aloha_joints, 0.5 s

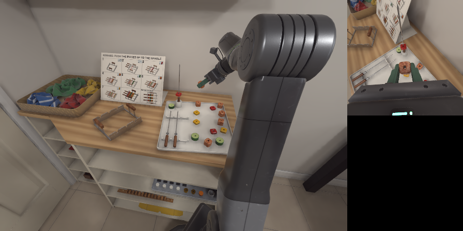R joints -33 29 65 39 68 111, 517 384 321, -3 66 -75, 100 5 0, 28. Torso joints 380. Base. Head 40 39. Camera -103 56 673, 60 49 -63, 64 -77 0
[-0.568, 0.500, 1.134, 0.673, 1.181, 1.933, 0.26, 0.380, 0.000, 0.000, 0.000, 0.691, 0.681]

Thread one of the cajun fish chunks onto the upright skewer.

[-0.671, 0.561, 0.800, 0.629, 1.387, 2.115, 0.17, 0.380, 0.000, 0.000, 0.000, 0.689, 0.681]
